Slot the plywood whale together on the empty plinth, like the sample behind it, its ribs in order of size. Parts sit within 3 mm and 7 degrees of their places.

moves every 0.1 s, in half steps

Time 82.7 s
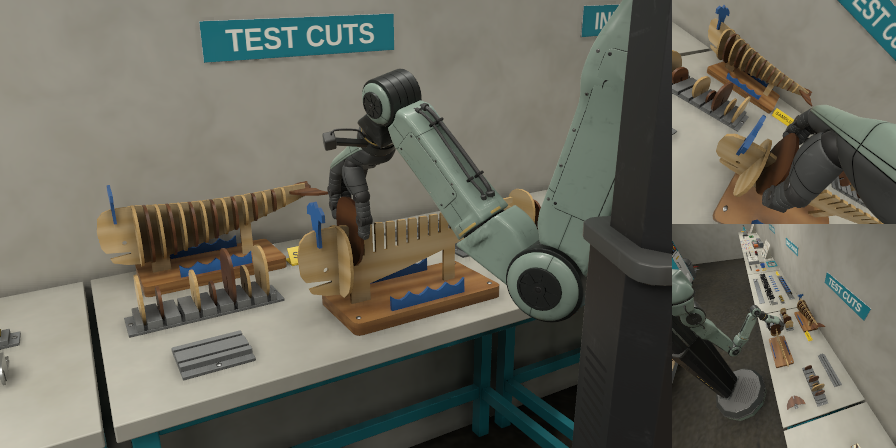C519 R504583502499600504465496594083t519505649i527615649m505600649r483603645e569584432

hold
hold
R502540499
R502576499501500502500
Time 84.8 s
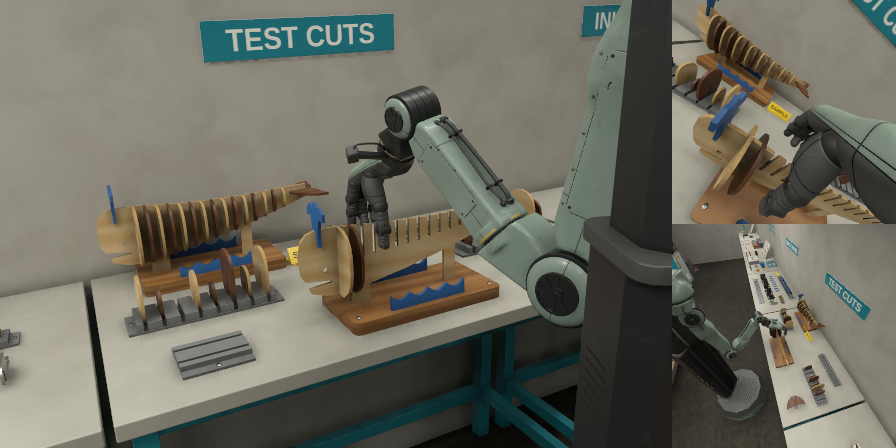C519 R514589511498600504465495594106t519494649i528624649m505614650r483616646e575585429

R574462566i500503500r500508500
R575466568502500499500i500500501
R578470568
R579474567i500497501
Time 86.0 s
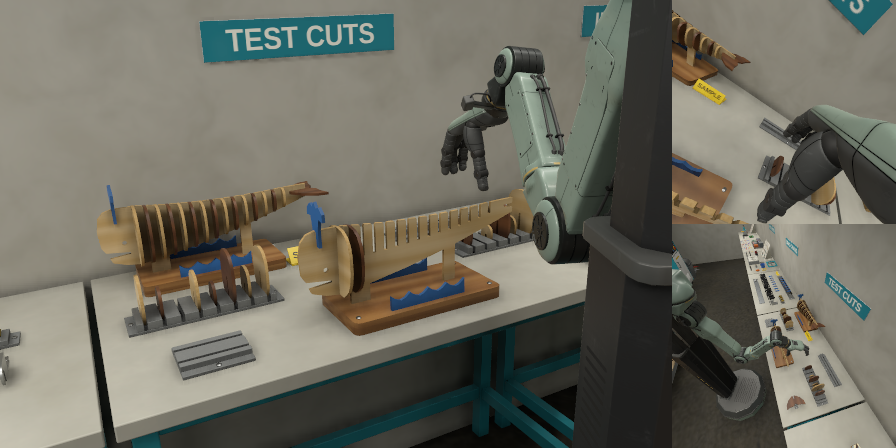C519 R567578556497600505465494593112t519491649i527621650m505622649r483621646e585577459

R582500570
R583502568
R582502567
R581502568503500500500
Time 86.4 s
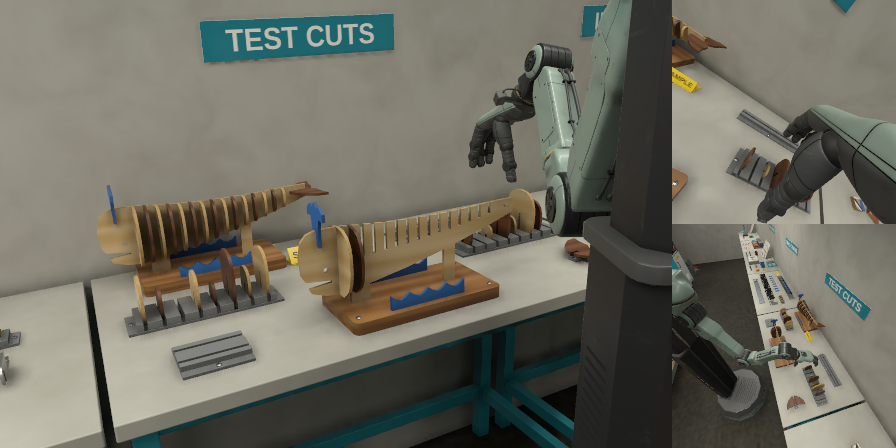C519 R586578572497600505465494593112t519491649i527621650m505622649r483621646e593571470

R579506569
R579512569
R575520571
R570528572
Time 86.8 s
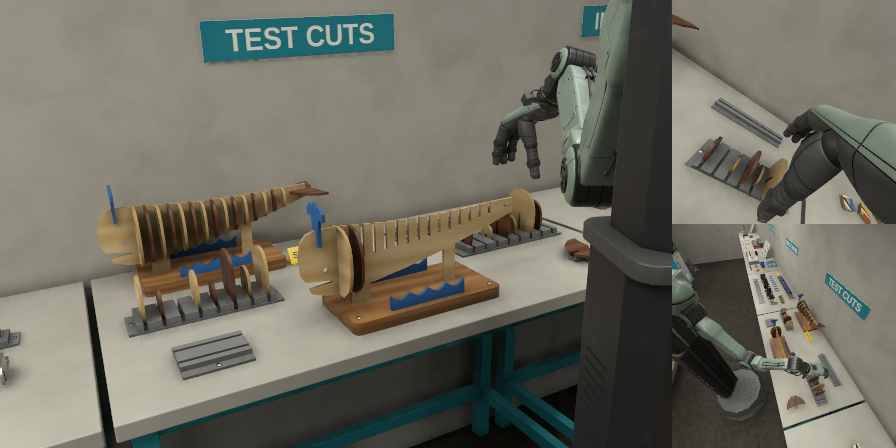C519 R603582587497600505464494593112t519491649i527621650m505622649r483622646e602562480

R554538564
R535544551
R517538533
R503528516
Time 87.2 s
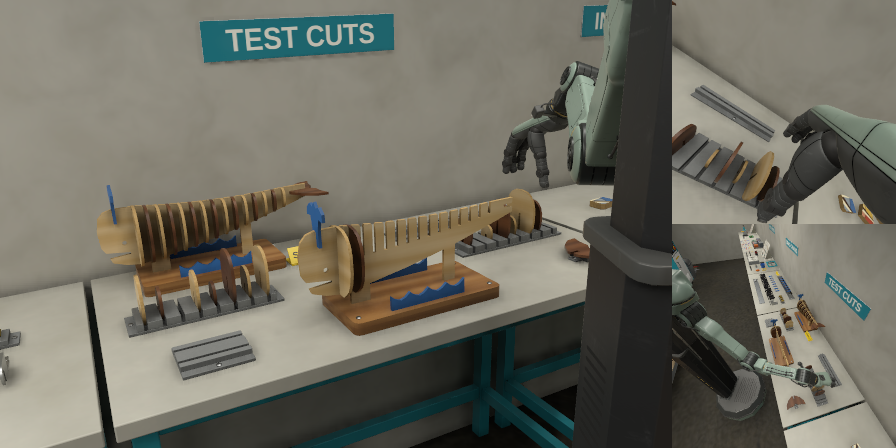C519 R611590597497600505465494593112t519491649i527621650m505622649r483622646e606555487

R496518508
R495510504
R497504503
hold
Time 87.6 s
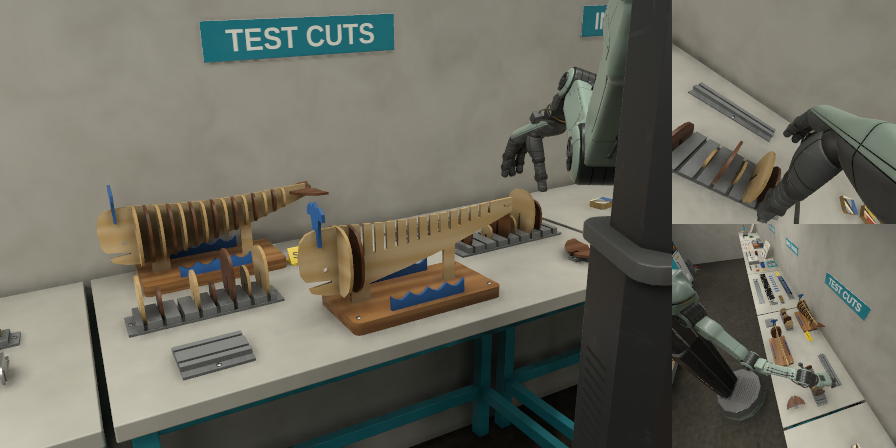C519 R610592598497600506465493593112t519491649i527621650m505622649r483622646e606555487

hold
hold
R500536500t501504500i500496500m500496500r500497500
R500570500t501507500i500492500m500492500r500493500
R499574498t500509500i500490500m500489500r500491500
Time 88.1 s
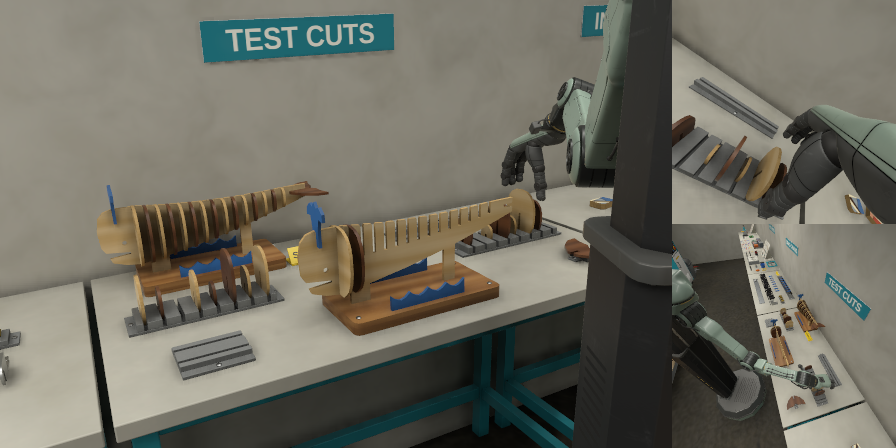C519 R610600598497600506465493593103t520495649i527616650m505618649r483618646e606556486

R500558500t500510500i500490500m500489501r500490500
R502538499t500506500i500495500m500494500r500495500
R500518497t500504500i500495500m500495500r500495500
R500508497t500505501m500499500r500494500
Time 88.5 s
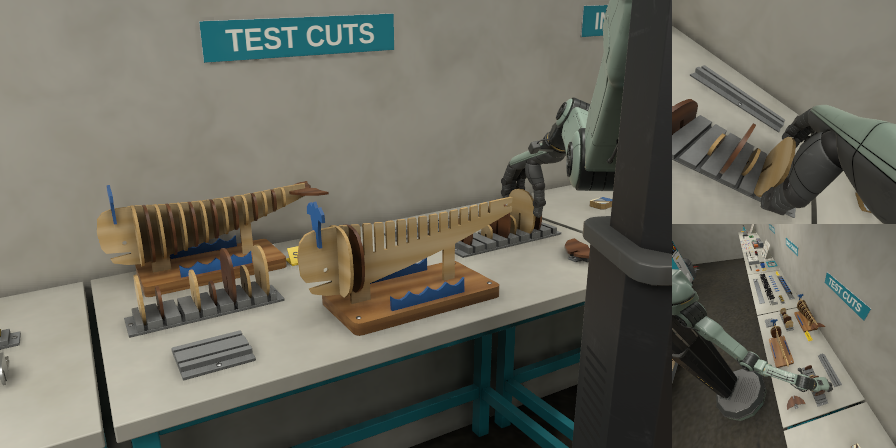C519 R610608598497600506465493593088t519502649i527610650m505607650r483609646e605557485

R500506500t500515501i500490501m500498500
Rt501525500i499485501m500495500
Rt502526499i499483500
Rt503525499i499481500m500495500r500498500
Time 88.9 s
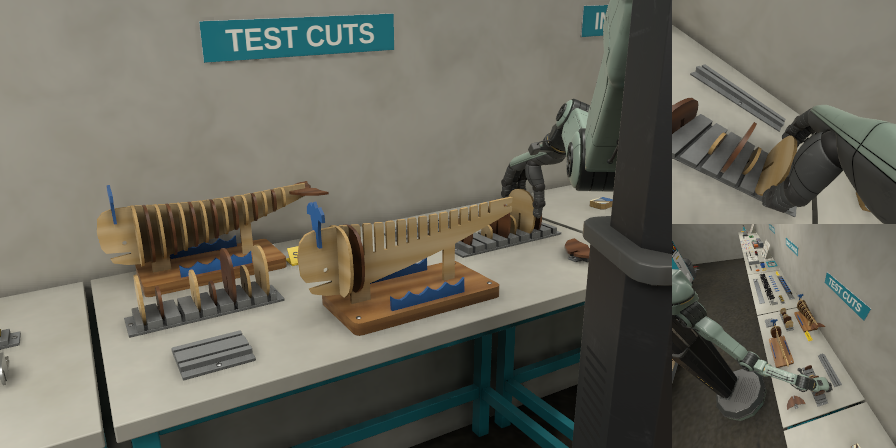C519 R611609598497600506465493593082t518505649i527611650m505602650r484604646e605557485

Rt503523499
Rt502519499i499482500
Rt502516500i499484501m500501500
R498500501t502517500i499482501
R500496500t503523499i499479500m500499499
R500488500t503524499
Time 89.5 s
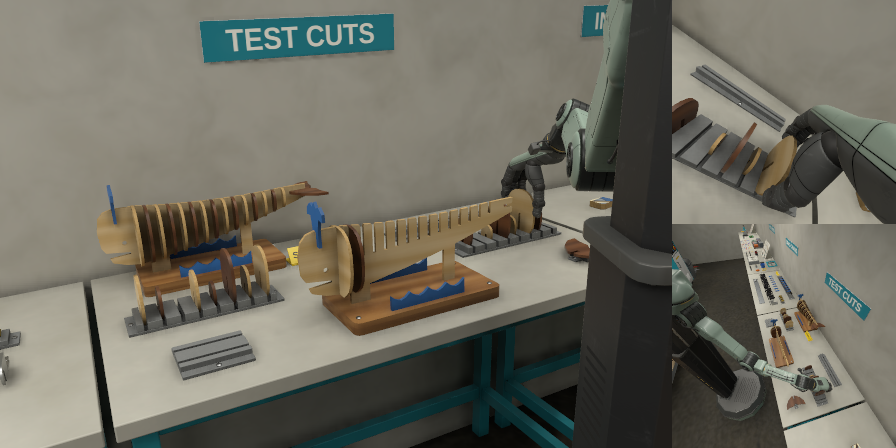C519 R610608598497600506465493593081t519506649i527611650m505601649r484602646e605557485

R500480500t503526499i500477500m500497500r500498500
R500472500
R497456500
R493438495
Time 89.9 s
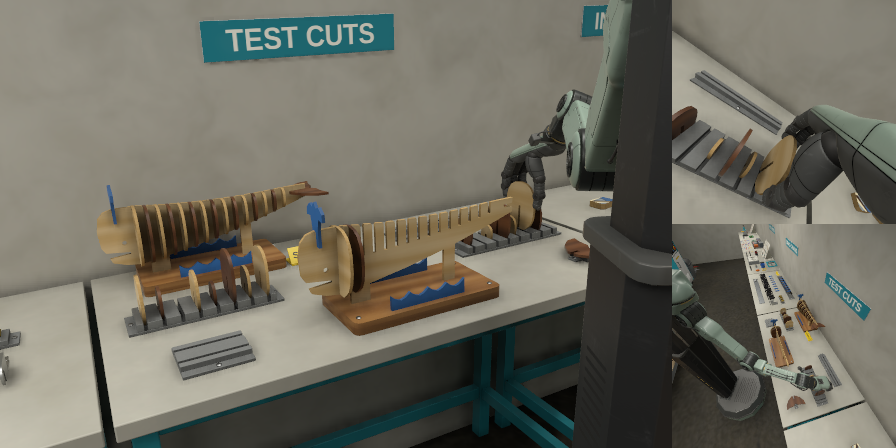C519 R610602598497600506465493593079t519506649i528611650m505598649r484601646e605557485

R481422487t503526498
R468414477
R453416466
R442426455
